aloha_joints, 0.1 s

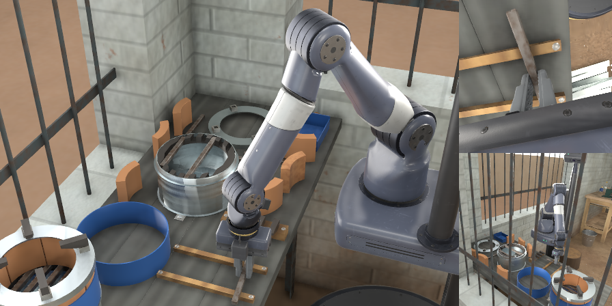R joints -49 48 99 0 34 133, 328 311 29, 0 0 -100, -99 -10 0, 12. Torso joints 487. Base. Camera -24 1280 1073, 30 -76 -57, -93 -35 -2
[-0.857, 0.832, 1.723, 0.004, 0.586, 2.323, 0.10, 0.487, 0.000, 0.000, 0.000]

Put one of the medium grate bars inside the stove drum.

[-0.813, 0.742, 1.739, 0.005, 0.659, 2.279, 0.00, 0.488, 0.000, 0.000, 0.001]
